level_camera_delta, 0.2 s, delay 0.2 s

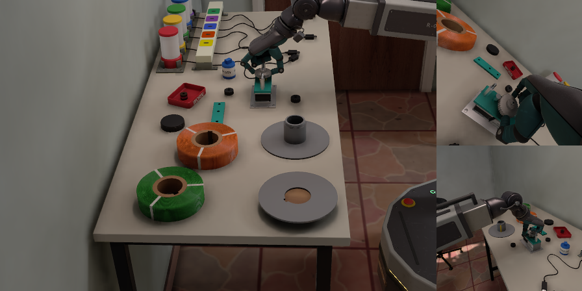R 68 889 1606, 0 100 0, -100 0 9, 18, tips 16 20 106, 17 75 105, 7 32 70, -8 29 64, -17 31 56. Base. Camera 954, -4 57 82, 100 6 0

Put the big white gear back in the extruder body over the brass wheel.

R500497500500499500506t499494502i499505502m500500500r501500500l500500501 B500500500
